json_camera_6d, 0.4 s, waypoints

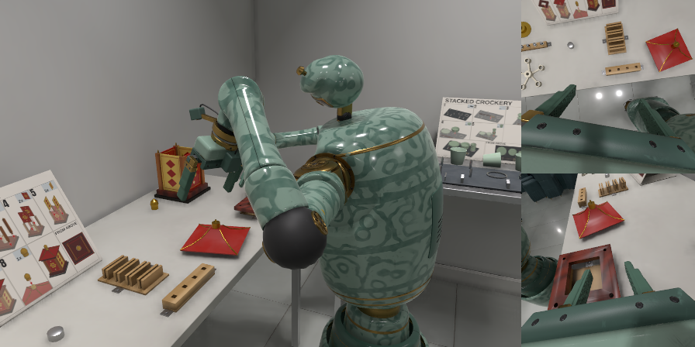R -40 42 1563, -34 80 -50, -91 -13 40, 58. L -111 33 874, -37 79 48, 70 -11 71, 110. Base. Camera 649, -2 -94 -33
{"right": {"position": [-0.040, 0.042, 1.563], "rotation": [-0.252, -0.591, -0.767, -0.906, -0.133, 0.401], "gripper": 0.058}, "left": {"position": [-0.111, 0.033, 0.874], "rotation": [-0.615, -0.598, 0.514, 0.696, -0.106, 0.710], "gripper": 0.110}, "base": [0.000, 0.000, 0.000]}

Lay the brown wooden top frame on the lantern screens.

{"right": {"position": [-0.047, 0.093, 1.549], "rotation": [-0.252, -0.594, -0.764, -0.909, -0.125, 0.397], "gripper": 0.058}, "left": {"position": [-0.111, 0.032, 0.874], "rotation": [-0.615, -0.598, 0.514, 0.696, -0.105, 0.710], "gripper": 0.110}, "base": [0.000, 0.000, 0.000]}
